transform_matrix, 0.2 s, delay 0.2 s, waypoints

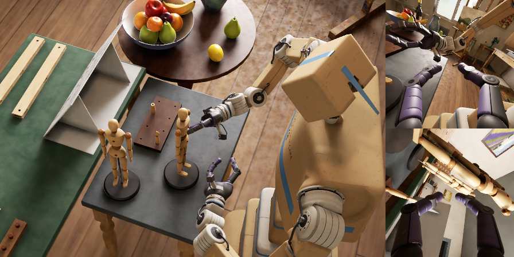R 422 -151 880, 69 72 10, -45 32 83, 22, tips 0 -21 145, 0 18 145. L 277 -56 888, -9 -99 -8, -91 5 41, 29, tips 0 23 146, 0 -23 147. Base. Camera 292 918 2464, 6 -57 -82, -99 -14 3
right matrix: -0.565 -0.454 0.689 0.422 0.621 0.316 0.717 -0.151 -0.543 0.833 0.104 0.880; gripper: 0.022; thumb: 0.000 -0.021 0.145; index: 0.000 0.018 0.145
left matrix: 0.404 -0.910 -0.091 0.277 -0.111 0.050 -0.993 -0.056 0.908 0.411 -0.081 0.888; gripper: 0.029; thumb: 0.000 0.023 0.146; index: 0.000 -0.023 0.147
base: 0.000 0.000 0.000

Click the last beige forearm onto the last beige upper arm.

right matrix: -0.553 0.073 0.830 0.439 0.830 -0.035 0.557 -0.163 0.070 0.997 -0.041 0.865; gripper: 0.026; thumb: 0.000 -0.022 0.147; index: 0.000 0.021 0.147
left matrix: 0.401 -0.911 -0.092 0.277 -0.113 0.051 -0.992 -0.056 0.909 0.409 -0.082 0.888; gripper: 0.030
base: 0.000 0.000 -0.001
